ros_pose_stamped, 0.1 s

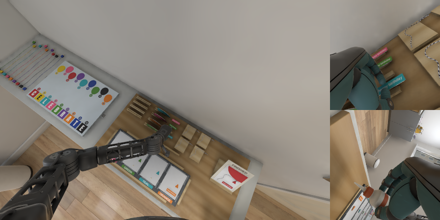R -57 -234 122, 75 57 -33, -64 74 -19, 27, tips 15 25 125, 24 67 126, 6 68 125, -11 43 55. L 375 -1 29, 1 -1 -100, -88 47 -2, 2, tips 18 -34 106, 18 -59 108, 6 -43 69, -10 -41 60. Base. Head 3 69. Camera 216 2 874, 36 2 -93, 4 -100 0
right_pose: {position: {x: -0.0574, y: -0.2341, z: 0.1225}, orientation: {x: -0.335, y: 0.742, z: 0.129, w: 0.566}}
right_gripper: {position: 0.0270}
right_thumb: {thumb_x: 0.0149, thumb_y: 0.0254, thumb_z: 0.1245}
right_index: {index_x: 0.0237, index_y: 0.0673, index_z: 0.1256}
right_middle: {middle_x: 0.0058, middle_y: 0.0676, middle_z: 0.1251}
right_ring: {ring_x: -0.0107, ring_y: 0.0433, ring_z: 0.0555}
left_pose: {position: {x: 0.3747, y: -0.0011, z: 0.0287}, orientation: {x: -0.513, y: 0.859, z: -0.007, w: 0.004}}
left_gripper: {position: 0.0024}
left_thumb: {thumb_x: 0.0179, thumb_y: -0.0337, thumb_z: 0.1059}
left_index: {index_x: 0.0182, index_y: -0.0587, index_z: 0.1079}
left_middle: {middle_x: 0.0062, middle_y: -0.0435, middle_z: 0.0685}
left_ring: {ring_x: -0.0097, ring_y: -0.0412, ring_z: 0.0605}
base: {forward: 0.0000, left: 0.0000, turn_left: 0.000}
head: {pan: 0.045, tilt: 1.201}

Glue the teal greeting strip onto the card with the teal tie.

right_pose: {position: {x: -0.0578, y: -0.2339, z: 0.1226}, orientation: {x: -0.335, y: 0.742, z: 0.129, w: 0.566}}
right_gripper: {position: 0.0121}
right_thumb: {thumb_x: 0.0150, thumb_y: 0.0334, thumb_z: 0.1227}
right_index: {index_x: 0.0233, index_y: 0.0628, index_z: 0.1241}
right_middle: {middle_x: 0.0056, middle_y: 0.0639, middle_z: 0.1240}
right_ring: {ring_x: -0.0107, ring_y: 0.0433, ring_z: 0.0554}
left_pose: {position: {x: 0.3135, y: 0.0192, z: 0.0317}, orientation: {x: -0.516, y: 0.856, z: -0.005, w: 0.001}}
left_gripper: {position: 0.0008}
left_thumb: {thumb_x: 0.0182, thumb_y: -0.0346, thumb_z: 0.1049}
left_index: {index_x: 0.0182, index_y: -0.0567, index_z: 0.1070}
left_middle: {middle_x: 0.0061, middle_y: -0.0435, middle_z: 0.0690}
left_ring: {ring_x: -0.0097, ring_y: -0.0411, ring_z: 0.0602}
base: {forward: 0.0000, left: -0.0002, turn_left: 0.000}
head: {pan: 0.043, tilt: 1.201}
